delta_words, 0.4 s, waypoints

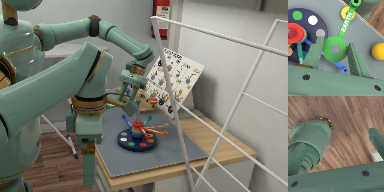R -91 356 516, 0 100 0, 15 0 -99, 110. L -50 447 1079, -33 87 -38, -77 -1 64, 42. Base. Camera 601, 2 36 93, 100 -7 0

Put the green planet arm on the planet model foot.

R right 0 L right 58 up 22 near 63 tipnear 1 ccw 29 close 10 B500500500
